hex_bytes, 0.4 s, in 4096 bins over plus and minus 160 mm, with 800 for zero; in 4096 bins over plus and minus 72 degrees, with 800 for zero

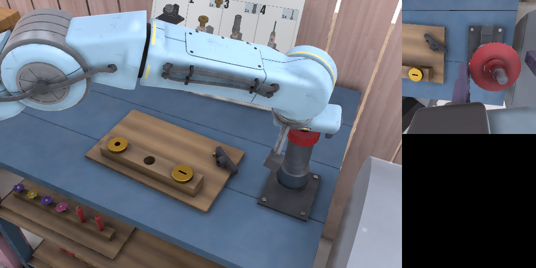R 157 479 517, 11 87 48, 98 0 -22, 70. Camera 1483, -1 69 72, 100 1 0

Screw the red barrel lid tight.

7BE8307E78897FA70A94E
